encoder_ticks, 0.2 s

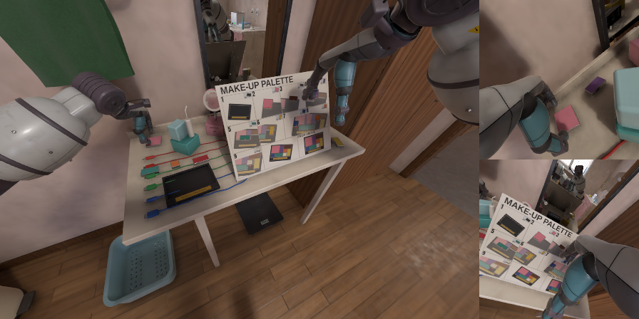R joints 94 66 -23 131 -109 103 -132, 614 -322 239, 0 0 -100, 100 0 0, 119, tips 21 -14 152, 30 130 154, 6 130 155. L joints 103 45 -58 99 47 -80 47, 877 225 41, 0 0 -100, -100 -3 0, 39, tips 22 -17 144, 22 -98 145, 8 -54 93. Torso joints 243. Base. Camera 269 -18 433, 70 -16 -70, -22 -97 0
3119,2794,1784,3541,806,3222,545,119,21,-14,152,30,130,154,6,130,155,3218,2564,1386,3173,2583,1141,2586,39,22,-17,144,22,-98,145,8,-54,93,243,0,0,2048

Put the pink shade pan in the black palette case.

3119,2795,1784,3541,807,3222,545,119,21,-14,152,30,130,154,6,130,155,3216,2559,1371,3165,2573,1151,2600,38,22,-17,144,22,-98,145,8,-54,93,243,0,0,2048
